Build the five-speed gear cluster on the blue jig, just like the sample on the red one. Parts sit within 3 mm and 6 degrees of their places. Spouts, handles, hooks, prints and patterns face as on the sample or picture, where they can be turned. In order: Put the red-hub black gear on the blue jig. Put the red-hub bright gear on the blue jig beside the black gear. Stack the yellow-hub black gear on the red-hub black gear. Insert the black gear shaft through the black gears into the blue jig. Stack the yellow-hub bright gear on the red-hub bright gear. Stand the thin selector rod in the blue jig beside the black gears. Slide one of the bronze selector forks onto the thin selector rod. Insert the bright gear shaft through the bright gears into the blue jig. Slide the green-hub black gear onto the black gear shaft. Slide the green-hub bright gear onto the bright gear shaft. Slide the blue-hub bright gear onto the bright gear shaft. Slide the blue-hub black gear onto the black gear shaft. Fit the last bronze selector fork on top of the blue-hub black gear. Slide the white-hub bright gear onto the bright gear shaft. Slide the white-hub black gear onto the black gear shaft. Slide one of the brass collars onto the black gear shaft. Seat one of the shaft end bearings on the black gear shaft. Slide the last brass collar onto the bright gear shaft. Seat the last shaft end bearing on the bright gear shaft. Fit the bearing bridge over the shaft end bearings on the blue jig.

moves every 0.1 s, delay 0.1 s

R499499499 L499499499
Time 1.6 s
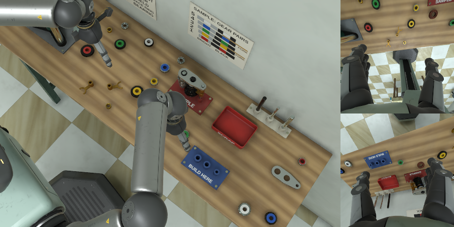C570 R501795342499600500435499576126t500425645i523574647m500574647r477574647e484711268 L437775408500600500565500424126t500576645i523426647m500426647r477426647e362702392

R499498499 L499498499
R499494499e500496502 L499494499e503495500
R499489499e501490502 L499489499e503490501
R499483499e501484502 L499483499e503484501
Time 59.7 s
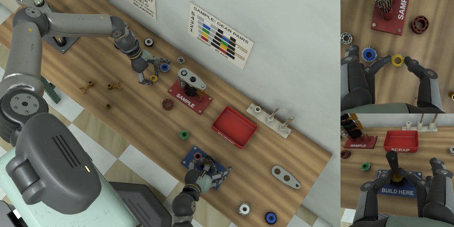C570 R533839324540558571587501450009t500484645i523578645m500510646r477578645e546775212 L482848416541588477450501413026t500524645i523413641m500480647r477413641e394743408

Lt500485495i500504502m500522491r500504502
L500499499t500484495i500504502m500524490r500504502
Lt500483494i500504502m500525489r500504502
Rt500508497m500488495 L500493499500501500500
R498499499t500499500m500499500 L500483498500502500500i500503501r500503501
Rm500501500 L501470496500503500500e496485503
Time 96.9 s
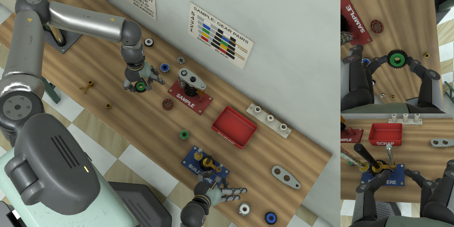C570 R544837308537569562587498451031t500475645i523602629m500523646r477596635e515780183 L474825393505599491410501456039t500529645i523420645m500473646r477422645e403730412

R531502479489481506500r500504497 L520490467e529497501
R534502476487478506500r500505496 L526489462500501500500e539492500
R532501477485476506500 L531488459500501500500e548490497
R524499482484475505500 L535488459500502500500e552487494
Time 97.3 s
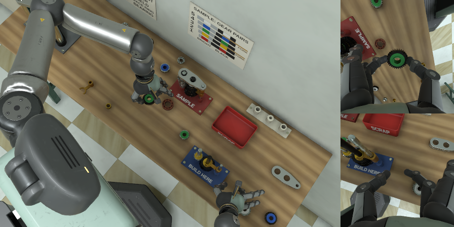C570 R555838301518579559597498474031t500475645i523602629m500523646r477600631e531769183 L482822380505599490409500458039t500529645i523420645m500473646r477422645e413729412

R513498489488481503500 L536488461e553488490
R504499496494491502500 L536488464500501500500e551494486
R498499500 L537488464500501499500e549494483
L538488464500502499500e550486479
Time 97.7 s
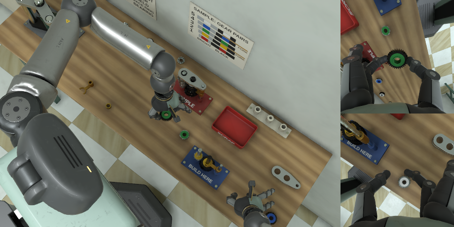C570 R562838295500588547600501500031t500475645i523602629m500523646r477603629e542764191 L500816361504599490408500460039t500529645i523420645m500473646r477422645e441724406

L539488465e550485475
L539488466500501500500e545492473
L539489464499502499500e544496471
L535492464e539498470
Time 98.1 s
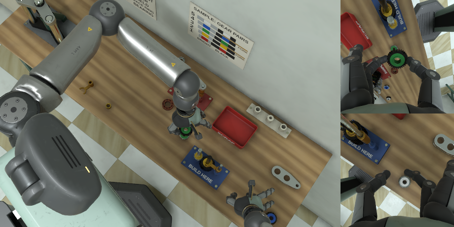C570 R562838295499588547600501500031t500475645i523602629m500523646r477603629e542764191 L516812348504599490408500461039t500529645i523420645m500473646r477422645e457719398

L533493463500501499500e538498468
L530498463500502499500e534501466
L522504470
L513509481500501500500
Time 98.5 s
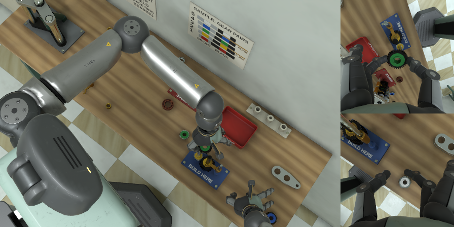C570 R562838295499588547600501500031t500475645i523602629m500523646r477603629e542765191 L531810332504599490407500464039t500529645i523420645m500473646r477422645e473719384

L505510491500501500500
hold
hold
hold
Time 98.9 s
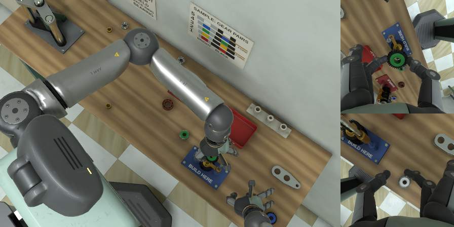C570 R562838295499588547600501500031t500475645i523602629m500523646r477603629e542765191 L535814326504599490406500465039t500529645i523420645m500473646r477422645e478721378

hold
hold
L498499500
R498499501 L497499502
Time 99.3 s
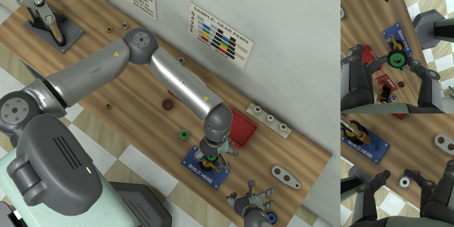C570 R562838295499588547600501500031t500475645i523602629m500523646r477603629e542765191 L535814326504599490406500465039t500529645i523420645m500473646r477422645e478721378

hold
hold
hold
hold
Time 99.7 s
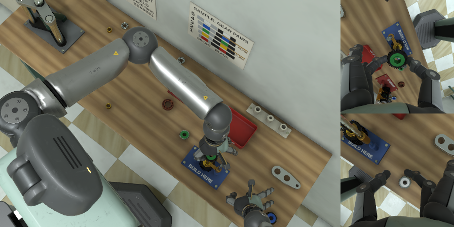C570 R562838296499588547600501500031t500475645i523602629m500523646r477603629e542765191 L534814327504599490406500465039t500529645i523420645m500473646r477422645e477721379

L498503499
L498507499
L498508500
L498508500
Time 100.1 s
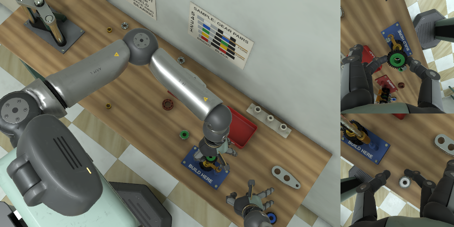C570 R562838296499588547600501500031t500475645i523602629m500523646r477603629e542765191 L534816326504599490406500465039t500529645i523420645m500473646r477422645e477723378

L498509500
L498512500
L499516501
L499521500
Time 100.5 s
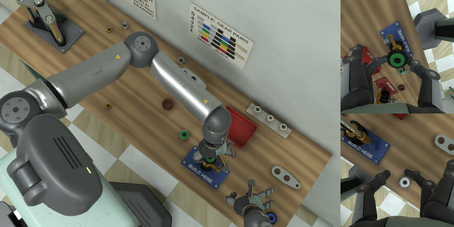C570 R562838296499588547600501500031t500475645i523602629m500523646r477603629e542765191 L534822326504599490406500465039t500529645i523420645m500473646r477422645e478727378

L499524500
L498526500
L499522500e502511494
L498517500
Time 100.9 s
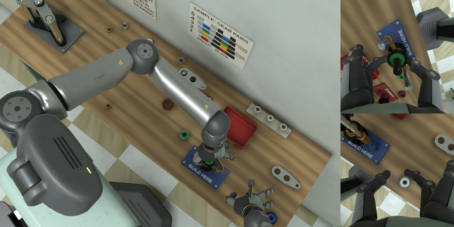C570 R562838296499588547600501500031t500475645i523602629m500523646r477603629e542765191 L534832326504599490406500465039t500529645i523420645m500473646r477422645e478732376

L499512500
L498508500
L499503500
hold
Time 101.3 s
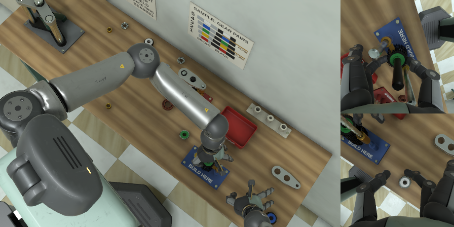C570 R562838296499588547600501500031t500475645i523602629m500523646r477603629e542765191 L534838326504599490406500465039t500529645i523420645m500473646r477422645e478735375

hold
L498498500
Rt500498500m500502500 Lt500488497m500519494
Rt500494500m500506500 L499499501t500496499m500507498
R498498500t500491500m500509500 L499500501t500501500m500499500
R498497500t500489500m500511500 L498500500
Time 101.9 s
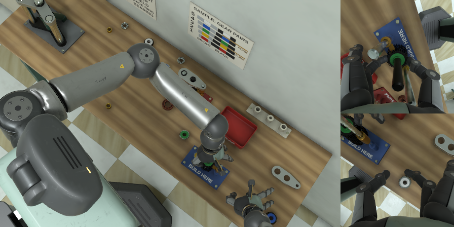C570 R562838296499588547600501500037t500472645i523602629m500527646r477603629e542765191 L534838327504599490406500465040t500530645i523420645m500472646r477422645e478735375

R499497500
R499496500 Lt500501500m500499500
R498495501500499500500 L499498500t500503500m500498500
R497490502499498499500 L498490501t500507500i500493496m500493500r500492496
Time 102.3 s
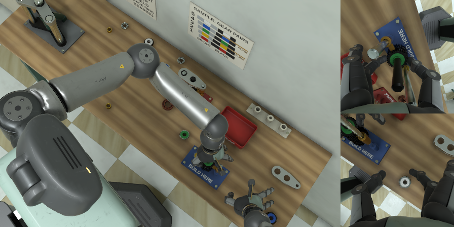C570 R562837296499588547600501500054t500464645i523602629m500535646r477603629e542764191 L534838326504599490406500465043t500531645i523420645m500471646r477422645e478735375

R496484505498497499500 L497481502500499500500t500509500i500488493m500492500r500486492
R494480516498497500500 L493475510499495499500t500506500i500484489r500483490
R493479529498497500500 L487473518497492499500i500486489m500497500r500487491
R497484542498496500500e518511547 L476479528496489498500i500490492r500488491e471490536
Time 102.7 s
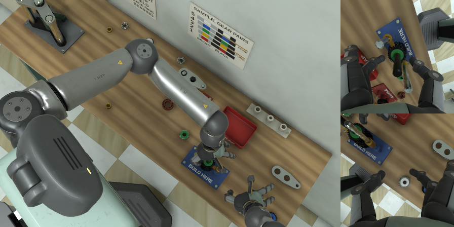C570 R560831299498589545600500504056t500463645i523602629m500536646r477603629e545765195 L533831328505599490407501462057t500538645i523409638m500464646r477410639e476732378

R502491551498496500500e524502555 L465487533496488498500i500493494e461494541
R507496553498496500500e523497557 L457496532497488498500i500496497r500494495e454501539
R510498552498496500500e519494557 L453501528497487498500e450505536
R509501551498496499500e515493558 L450504526496487498500e445506533
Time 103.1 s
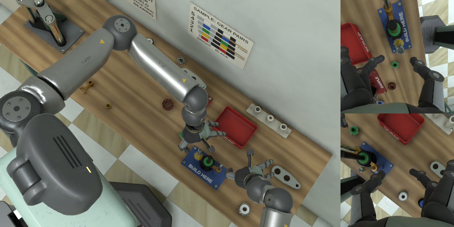C570 R562827319495591542600501510056t500463645i523602629m500536646r477603629e554767217 L520825341510598486415501447058t500539645i523399630m500463646r477399630e459730395

R505503550498496499500e508496557 L450506524496488498500
R496504547498496499500 L451507526497488498500
R485505542499497499500 L453507528497487498500
R471506531499497499500 L457508532497487497500
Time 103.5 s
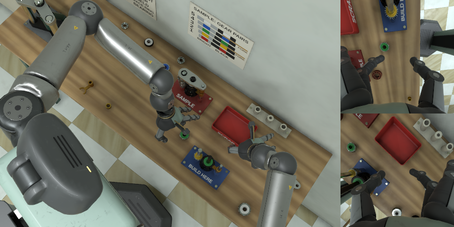C570 R563829343493592538599501517056t500463645i523602629m500536646r477603629e557765245 L497828354517597483429501430058t500539645i523398629m500463646r477398629e426733410

R459507520498496499500 L463509537498488497500
R452507510498496499500 L473509542498488497500e447497503
R449508504499496500500 L484509546497488497500e458495500
R448509501499496500500 L496509550498487497500
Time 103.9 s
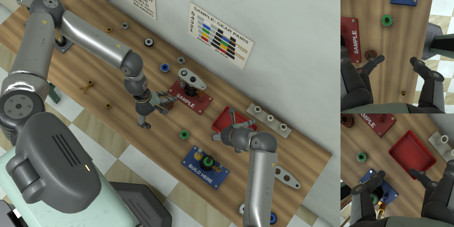C570 R545833351492593536598500522056t500463645i523602629m500536646r477603629e552770253 L483832371525595483443500418058t500539645i523398629m500463646r477398629e402732412

R448511500498497500500 L505509551498487497500
R450514502498497500500 L511508550498488497500
R455517505498496499500 L514508548499488496500
R463524508498496499500 L517507549499487496500
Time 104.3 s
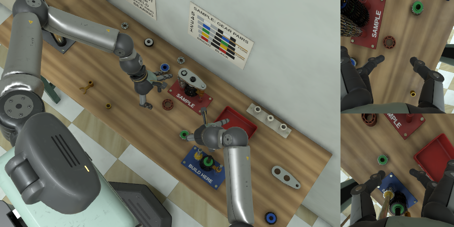C570 R525837352490594533596501526056t500463645i523602629m500536646r477603629e547774257 L485836391531594485457499410058t500539645i523398629m500463646r477397629e397733411

R473528511499496500500 L517508549499487496500e511503501
R486526508499496500500 L515509548500488496500
R494520503499496499500 L512511547500488496500
R499510500 L505515544500487496500
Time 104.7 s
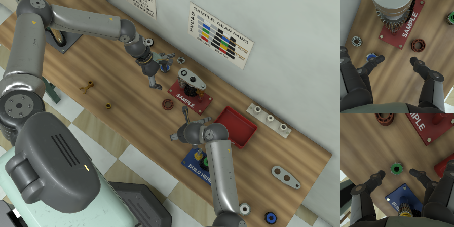C570 R513849356489595530595501532056t500463645i523602629m500536646r477603629e541779263 L492839413539591490475500403058t500539645i523398629m500463646r477397629e400734411

L498517538500487496500
R500499498500500500500 L495517526500487496500
L496516513501488496500
L497510504501493498500
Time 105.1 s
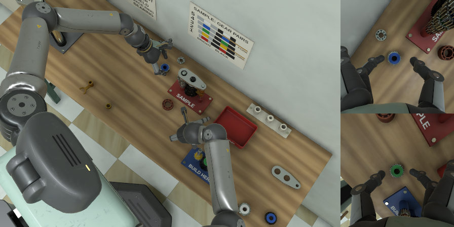C570 R513852357489595529594500534056t500463645i523602629m500536646r477603629e540780264 L493847430546589497494499400058t500539645i523398629m500463646r477397629e401740410

R500499499 L499502500501497499500
L501498499
hold
hold
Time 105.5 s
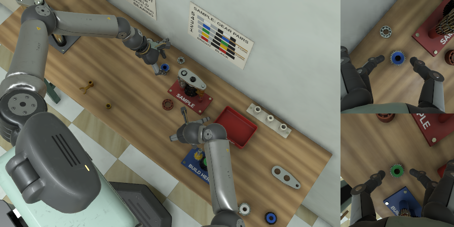C570 R513852357489595529594500534056t500463645i523602629m500536646r477603629e540780264 L493850432548588500501500400058t500539645i523398629m500463646r477397629e400742410

hold
L500498498
L501498497
hold
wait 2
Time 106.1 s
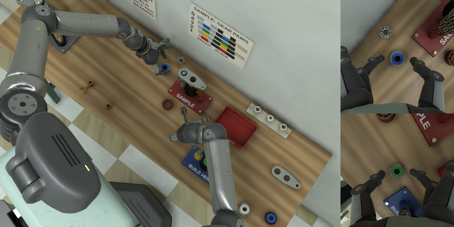C570 R513852357489595529594500534056t500463645i523602629m500536646r477603629e540780264 L493849431548588501501500400058t500539645i523398629m500463646r477397629e400742410

R500505498t500503500m500497500
R500510498t500505500m500495500
R500511498
R500509499t500505500m500495500
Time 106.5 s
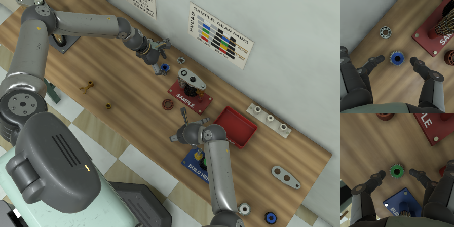C570 R513854356489595529594500534052t500464645i523602629m500534646r477603629e539780264 L493850431548588500501500400058t500539645i523398629m500463646r477397629e400742410

R500507499t500505500m500495500
R499504498m500495500
R500502498t500505500m500495500
Rt500505500m500495500
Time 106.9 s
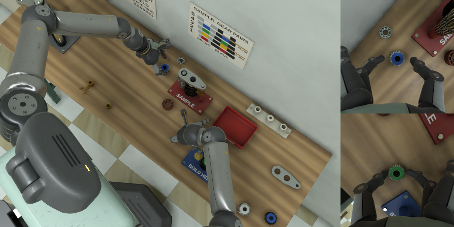C570 R513857356489595529594500534041t500470645i523602629m500528646r477603629e538781263 L493850431548588500501500400058t500539645i523398629m500463646r477397629e400742410

Rm500495500
R500500499500500500500t500505500m500495500
Rt500505500m500501500
Rt500503499m500495498
Rt500509497i500496504m500486495r500497503
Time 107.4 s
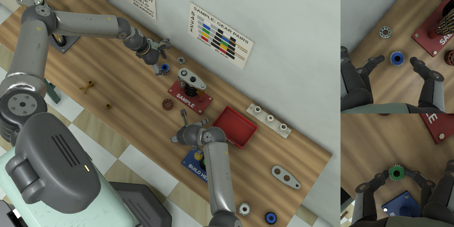C570 R513857356489595529594501534034t500473645i523602629m500525647r477603629e538781263 L493849431548588500501500400058t500539645i523398629m500463646r477397629e400742410

R501499499t500514495i500494505m500476491r500494505
R501493499t500516495i500494505m500476491r500494505
R501485499t500513496i500494505m500480493r500494505
R500473497500497500500t500508498i500494505m500488497r500494505
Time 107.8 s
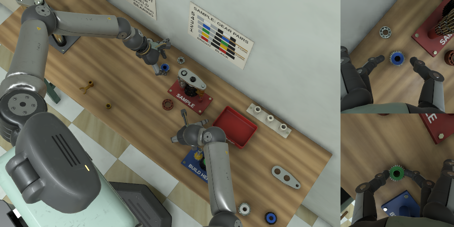C570 R513856356489595529594500534030t500474644i523597634m500522646r477597634e539781263 L493850431548588500501500400058t500539645i523398629m500463646r477397629e400742410

R501462495500494500500t500507499i500493505m500491498r500494505
R504454492500491500500t500508498m500488497r500494504e518478506
R506451488500488500500t500510497m500484495e529465505
R509450482500487500500t500512497i500496502m500482494r500497502e536455500
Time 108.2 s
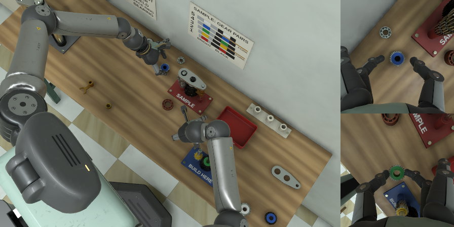C570 R514842355487595528591500541031t500474645i523590639m500523646r477591639e543776264 L493849431548588501501500400058t500539645i523398629m500463646r477397629e400742410

R512454476499487500500t500513496i500496502m500480493r500496502e537452493
R515458470499487500500t500515495i500496502m500478491e535451485
R516462467500487501500t500515495i500495503m500476491r500497502e532449479
R516469466500487501500i500495502r500496502e527453474
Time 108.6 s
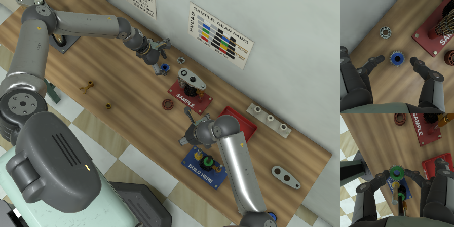C570 R519821344482595525580500560030t500475645i523585642m500522646r477586642e562751258 L493850431548588500501500400058t500539645i523398629m500463646r477397629e400741410

R515479468499487501500i500496502e519461477
R511493477499487501500e511473486
R506504487500488500500i500497501m500477491r500498501e506482493
R502507494500493500500r500497501
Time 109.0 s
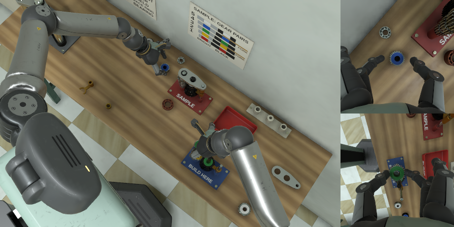C570 R525814334477595521569500573030t500475645i523581644m500522646r477582643e567740251 L493849431548588501501500400058t500539645i523398629m500463646r477397629e400741410

hold
hold
Rr500498501
hold
hold
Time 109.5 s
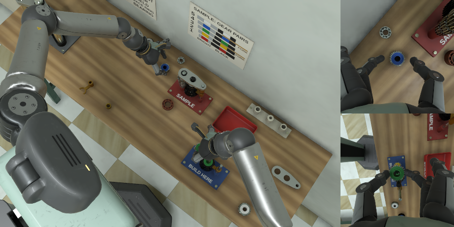C570 R525816333476595520564500577030t500475645i523578645m500522646r477578645e568738251 L493849431548588501501500400058t500539645i523398629m500463646r477397629e400741410

R500499498
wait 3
R500503498 L500504498t500497500m500503500
R500506498 L500510498t500495500m500505500
R500508498 L500511498
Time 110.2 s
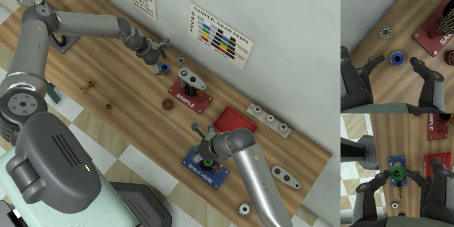C570 R525816333476595520564500577030t500475645i523578645m500522646r477577645e568738250 L493850431548588501501500400058t500539645i523398629m500463646r477397629e400742409

R500508499 L501509499t500495500m500505500
R500510499 L500506499t500495500m500505500
R500513499 L499504498t500495500m500505500
R499517498 Lt500495500m500505500
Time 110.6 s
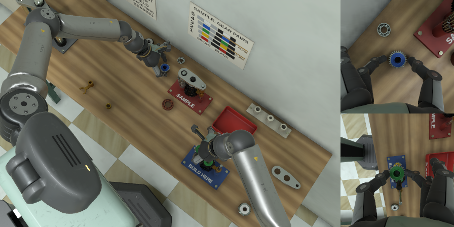C570 R525821333476595520564500577030t500475645i523578645m500522646r477577645e567742250 L493855431548588500501500400045t500533645i523398629m500470646r477397629e402745409

R499521498 Lt500495500m500505500
R500524499 Lt500495500m500505500
R499525499 Lt500495500m500505500
R499522499 Lt500497499m500504499
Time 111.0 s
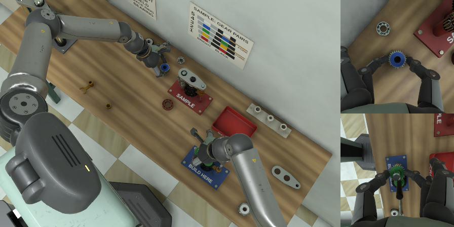C570 R525831332476595520564501577030t500475645i523578645m500522646r477577645e565747250 L493855431548588500501500400037t500529645i523398629m500474647r477397629e402745409

R500518499 Lt500492498i500504503m500513496r500504503
R500512499e498504503 Lt500486496i500506505m500521493r500506505
R500507498e500500502 Lt500491497i500506505m500513496r500506505
R500503499 L500494499t500492498i500506505m500511497r500506505
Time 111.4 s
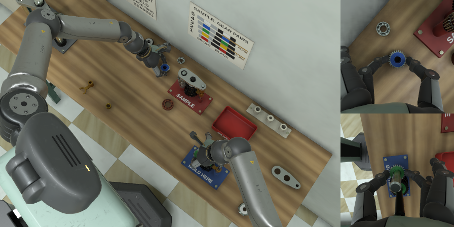C570 R525839332476595520564501577030t500475645i523578645m500522646r477577645e564749251 L493855431548588500501500400034t500528645i523402633m500476646r477402632e402745409

L500487499t500493498i500506505m500509497r500506505e501491503
L500481499i500507505r500507505e498489503
L500480499i500507504r500507504e496491502
L500486498t500492498i500506504m500513497r500507504
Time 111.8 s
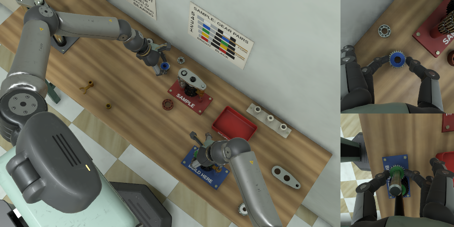C570 R525839333476595520564500577030t500475645i523578645m500522646r477577645e564749251 L493851431548588501501500400035t500528645i523408638m500475646r477408637e401742410

R500499498 Lt500490497i500507504m500515495r500507504
Lt500488497i500507504m500518495r500507504
Lt500487496i500504502m500520493r500507504
Lt500485495i500503501m500522492
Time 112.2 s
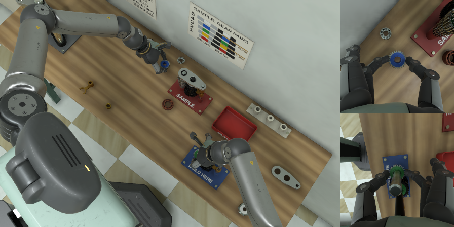C570 R525839332476595520564500577030t500475645i523578645m500522646r477577645e564749251 L493848431548588501501500400034t500527645i523417643m500476646r477417643e400740410

Rt500512496m500482494 L499497499500501500500t500484495i500503501m500523491r500504502
R499500499t500504499m500494498 L499489498500505500500i500503501
Rt500499500m500501500 L500478498500509500500i500503501
R500500498 L502465495500510500500
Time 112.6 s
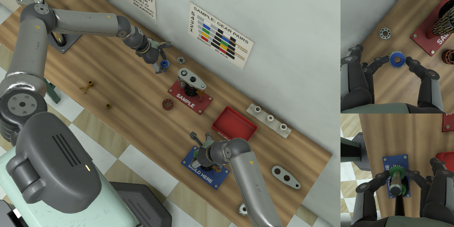C570 R525839332476595520564500577031t500474645i523578645m500523646r477577645e564749251 L493846431548588499498500400033t500527644i523420644m500476646r477421645e399739410

Rt500499500 L503456492500510500500
Rt500499500m500500499 L505453484500511500500e495479503
R500498498t500497500m500502500 L507453477500511500500e498480503
R502492497t500492500i500508496m500508500r500508496 L510459470500511500500e503483503
